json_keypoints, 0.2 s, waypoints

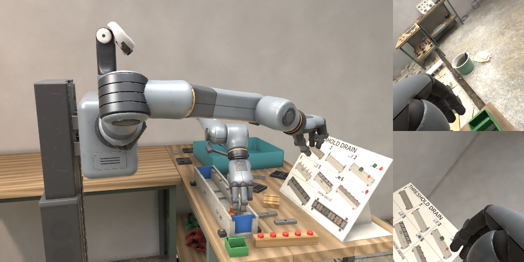R 589 -343 328, 45 21 -87, 79 36 50, 19, tips 17 29 124, 25 65 125, 6 64 124, -13 40 67. L 408 -252 134, 0 -1 -100, 15 99 -1, 34, tips 16 -24 124, 26 -75 125, 6 -74 125, -13 -40 67. Base. Camera 56 -1111 565, 25 94 -21, 97 -25 0
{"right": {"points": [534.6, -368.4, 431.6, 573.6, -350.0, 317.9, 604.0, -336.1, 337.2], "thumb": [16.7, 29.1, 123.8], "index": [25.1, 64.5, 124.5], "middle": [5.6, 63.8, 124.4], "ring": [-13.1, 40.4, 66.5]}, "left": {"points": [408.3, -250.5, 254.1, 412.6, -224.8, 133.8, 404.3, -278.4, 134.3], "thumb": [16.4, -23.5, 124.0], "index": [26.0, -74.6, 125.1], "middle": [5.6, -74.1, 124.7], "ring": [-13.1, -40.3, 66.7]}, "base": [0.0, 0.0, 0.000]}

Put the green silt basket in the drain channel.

{"right": {"points": [534.8, -368.5, 431.9, 573.9, -350.2, 318.3, 604.4, -336.1, 337.7], "thumb": [16.7, 28.7, 123.8], "index": [25.3, 63.9, 124.9], "middle": [5.6, 63.0, 124.3], "ring": [-13.3, 40.3, 66.2]}, "left": {"points": [402.1, -268.7, 240.5, 405.6, -249.3, 120.1, 398.3, -292.8, 121.0], "thumb": [16.4, -26.9, 123.9], "index": [25.2, -65.4, 125.1], "middle": [5.6, -66.4, 124.7], "ring": [-13.2, -40.4, 66.4]}}
